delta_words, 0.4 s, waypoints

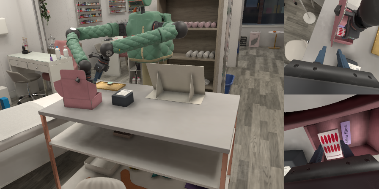R -410 588 1557, 0 100 1, -96 0 29, 54. L -310 434 1441, -42 89 16, 30 -3 95, 35. Base. Camera 671, -2 36 93, 100 4 0

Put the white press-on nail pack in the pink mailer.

R down 54 cw 1 close 2 L right 0 tipaway 0 B500500500
